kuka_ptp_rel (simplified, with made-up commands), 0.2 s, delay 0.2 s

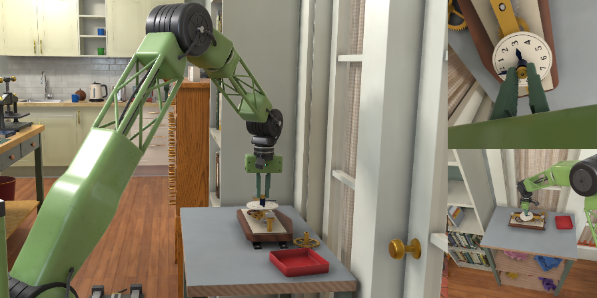R joints -7 34 95 0 51 -40, 864 92 110, 0 0 -100, -72 69 0, 15. Torso joints 535. Base. Camera -353 -889 526, 72 68 -16, 69 -72 1

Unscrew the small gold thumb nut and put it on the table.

PTP_REL {A1 0.01, A2 0.01, A3 -0.03, A4 0.00, A5 0.04, A6 -17.20}
GRIP(5.6)
